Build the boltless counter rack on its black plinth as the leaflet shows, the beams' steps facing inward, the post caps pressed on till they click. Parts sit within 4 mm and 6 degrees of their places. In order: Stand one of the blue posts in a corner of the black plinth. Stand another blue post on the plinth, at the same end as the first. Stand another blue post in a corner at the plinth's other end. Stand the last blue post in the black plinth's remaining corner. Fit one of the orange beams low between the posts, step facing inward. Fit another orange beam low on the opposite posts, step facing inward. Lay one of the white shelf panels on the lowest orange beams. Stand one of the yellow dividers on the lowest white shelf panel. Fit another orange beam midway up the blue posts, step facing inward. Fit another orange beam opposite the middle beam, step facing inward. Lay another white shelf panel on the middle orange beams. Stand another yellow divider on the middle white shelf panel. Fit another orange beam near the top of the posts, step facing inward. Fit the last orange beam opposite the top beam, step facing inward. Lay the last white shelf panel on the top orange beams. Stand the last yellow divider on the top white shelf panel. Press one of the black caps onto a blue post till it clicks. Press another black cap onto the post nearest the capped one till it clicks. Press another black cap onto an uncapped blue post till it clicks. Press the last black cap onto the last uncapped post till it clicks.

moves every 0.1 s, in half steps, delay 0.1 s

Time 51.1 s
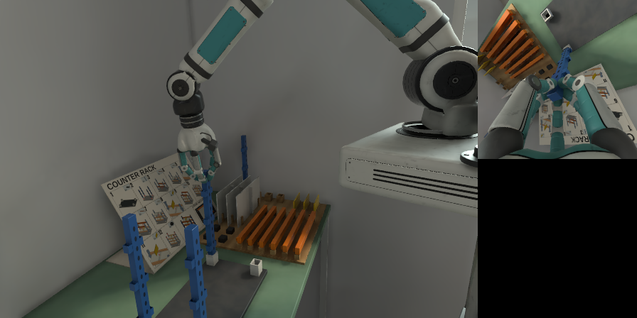C515 R471565444510598517408502538012t500486646i514495647m508512645r492511645l484495647e542440414

Rt500516490i479506487m500486493r501486493l522505486
Rt500505498i494502497m500496499r500496499l507502497
R504500501t500499500i501500500m501500500r499500500l499500500
Rm501500500r499500500
Rt500500499m501500499r499500499
Rt500500499i500500499m501501499r499501499l500500499
Rt500497500i503499500m503503500r497503500l498499500
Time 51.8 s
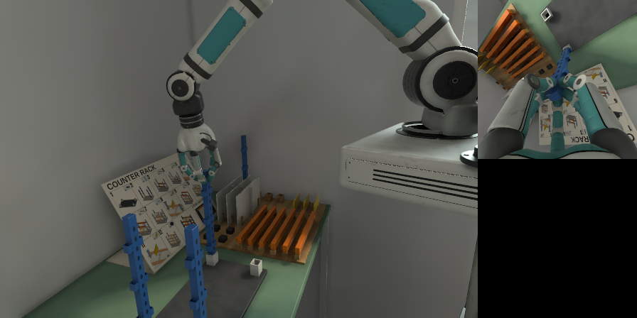C515 R471565444510598517408503538016t500483647i516495647m508513645r492513646l482494648e542440414

Rt500493500i508497499m506507501r494506501l494497499
Rt500490500i510496499m507508501r494507501l492497499
Rt500494500i506498500m505505501l495498499
R503494500m502502501l498500500
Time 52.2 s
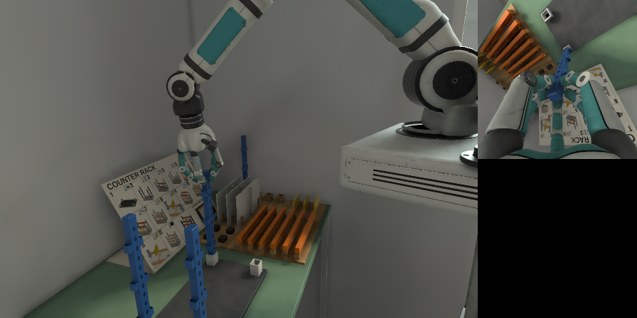C515 R471565444510598517408503538029t500477646i522493646m513519645r487518646l478492647e542440414

R503484500
R503472500i499500500
R503460500
R504448501
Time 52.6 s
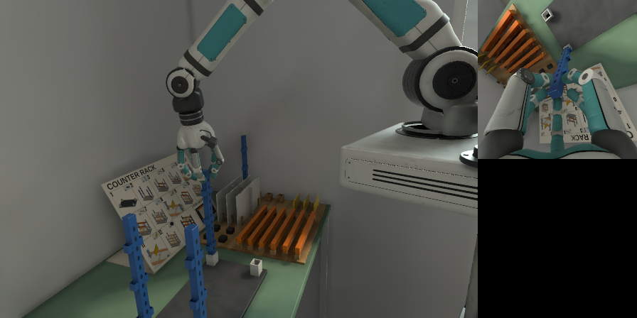C515 R471562444510598517408503538035t500474646i525492647m515521646r485521646l476492647e543439414

R506422512
R510402530
R517414563
R525440596
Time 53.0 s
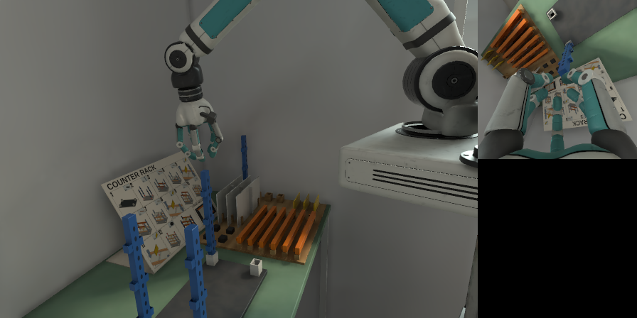C515 R472544449509598517408502538035t500474646i524492647m515521646r485521646l476492647e553432415

R528468616501500498500
R528490622
R528506622
R528512622
